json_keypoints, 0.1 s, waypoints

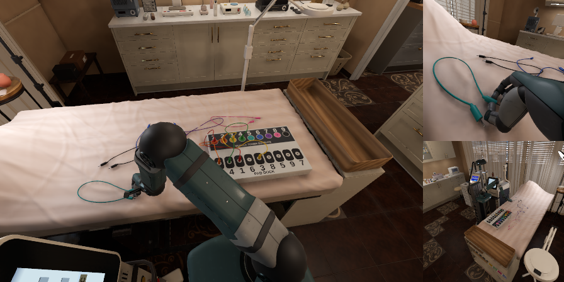R 475 425 -2, -8 49 -87, 99 15 0, 1, tips 17 34 106, 19 57 108, 6 44 64. Base. Head -12 49. Camera 16 157 798, 64 -14 -75, -21 -98 0
{"arm": {"points": [484.5, 366.4, 101.8, 464.7, 423.8, -2.2, 485.5, 427.1, -2.3], "thumb": [17.4, 34.2, 106.0], "index": [19.0, 56.9, 108.1], "middle": [6.3, 43.7, 64.0]}, "base": [0.0, 0.0, 0.000], "head": [-0.214, 0.854]}

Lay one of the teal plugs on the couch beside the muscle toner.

{"arm": {"points": [485.2, 366.8, 120.7, 465.2, 424.0, 16.6, 485.0, 427.3, 16.6], "thumb": [17.7, 36.3, 105.0], "index": [19.0, 52.9, 105.1], "middle": [6.3, 43.7, 63.9]}, "base": [0.2, 0.0, 0.000], "head": [-0.213, 0.843]}
